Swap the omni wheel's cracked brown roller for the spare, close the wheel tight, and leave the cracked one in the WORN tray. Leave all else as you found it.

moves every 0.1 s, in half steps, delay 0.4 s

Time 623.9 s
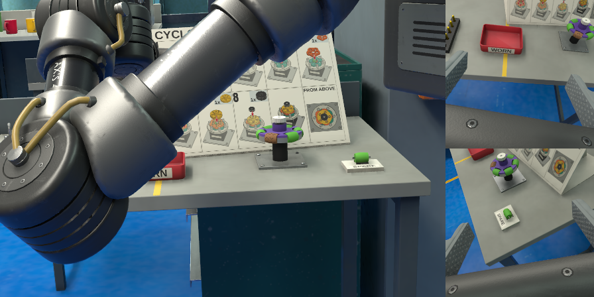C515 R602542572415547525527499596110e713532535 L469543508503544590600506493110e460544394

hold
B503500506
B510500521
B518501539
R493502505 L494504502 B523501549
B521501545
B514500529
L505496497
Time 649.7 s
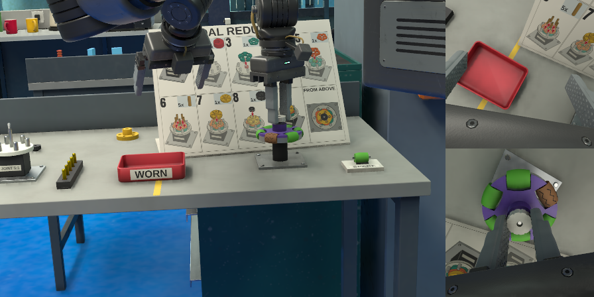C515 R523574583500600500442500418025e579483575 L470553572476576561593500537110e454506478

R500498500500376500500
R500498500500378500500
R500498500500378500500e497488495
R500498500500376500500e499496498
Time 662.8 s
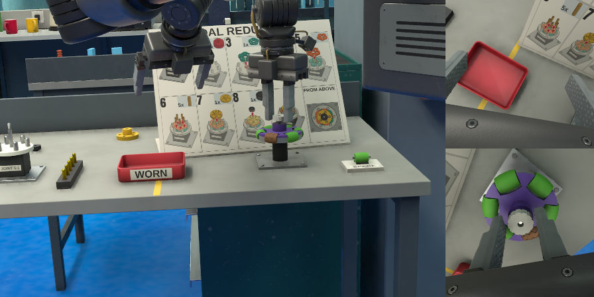C515 R522573583500600500579500439033e580483575 L470553572476576561593500537110e454506478

hold
hold
R500500500500476500500
R500500500500432500500
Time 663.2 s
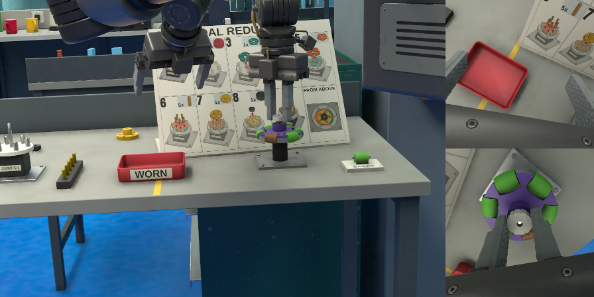C515 R523573583500600500580500439025e580483575 L470553572476576561593500537110e454506478

R500500500500394500500
R500500500500376500500
R500500500500374500500e489468488
R500500500500374500500
R500500500500374500500
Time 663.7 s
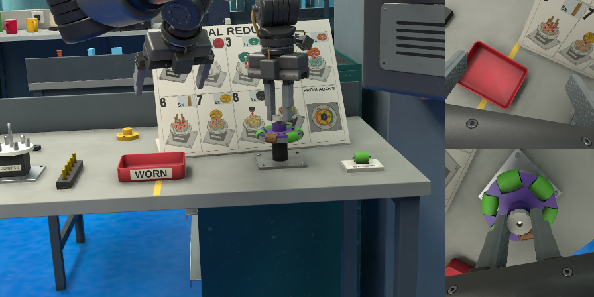C515 R523573583500600500593500462025e579481575 L470553572476576561593500537110e454506478

R500500500500374500500e495484493
R500500500500372500500e499494498
R500500500500372500500e501504502
R500500500500372500500e500500500
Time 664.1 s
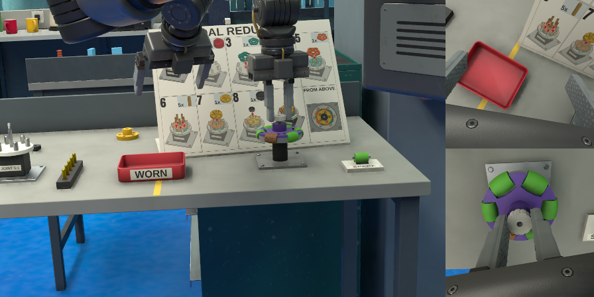C515 R523573583500600500591500542025e578475573 L470553572476576561593500537110e454506478

R500498500500374500500e500500500
R500498500500374500500e500498500
R500496500500374500500e501502502
R500496500500374500500
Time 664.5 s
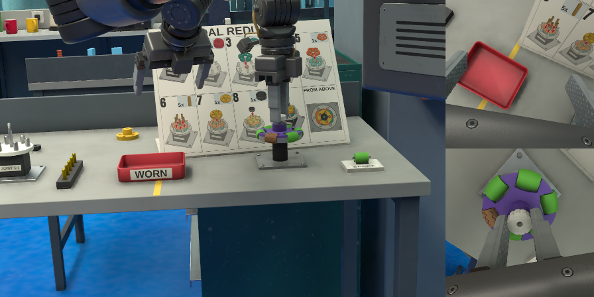C515 R523573583500600500530500595025e577475572 L470553572476576561593500537110e454506478

R502496499500376500500e499494498
R500498500500374500500
R502498499499374498500
R500498500499400498500
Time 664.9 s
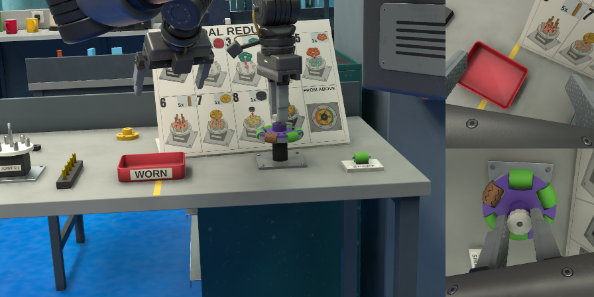C515 R523573583500600500450500587025e577474572 L470553572476576561593500537110e454506478

R500498500500444500500
hold
hold
R502500499500500500500
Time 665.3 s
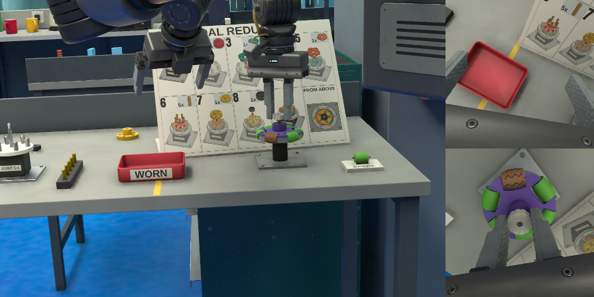C515 R523573583500600500403500523025e576471571 L470553572476576561593500537110e454506478

hold
R500498500
R500486500
R503472500500502500500
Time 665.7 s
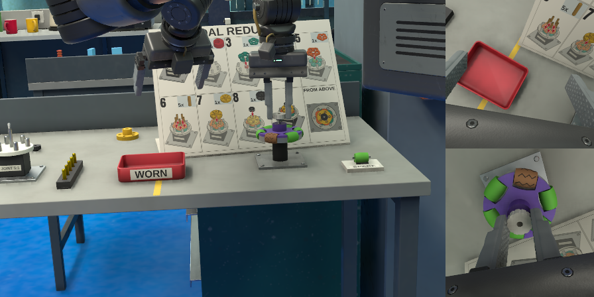C515 R523572583500600500400500508025e576470570 L470553572476576561593500537110e454506478

R525464504500512500500
R553468509500526500500
R585488513500534500500
R605510517498536501500e596506560
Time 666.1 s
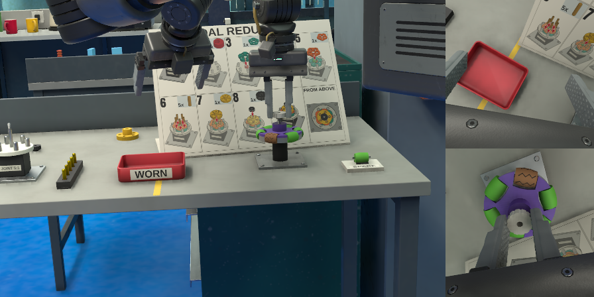C515 R523570583500600500400500508025e577468570 L470553572476576561593500537110e454506478

R613532518499534498500e604532564
R609548519499534498500e598540556
R600564517500536500500
R588574514500536500500e575560537
